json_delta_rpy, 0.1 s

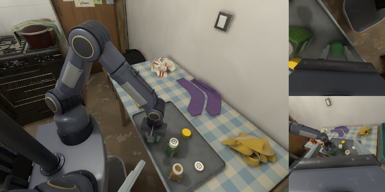R 319 -266 1166, 71 64 -28, 60 -76 -24, 110. L 413 -7 842, 0 0 -100, -80 61 0, 43. Base. Camera 264 -300 1453, 23 67 -70, 95 -32 1

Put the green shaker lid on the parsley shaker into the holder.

{"left": {"position": {"x": 0.5, "y": 0.1, "z": 5.3}, "grip": 0.30}}
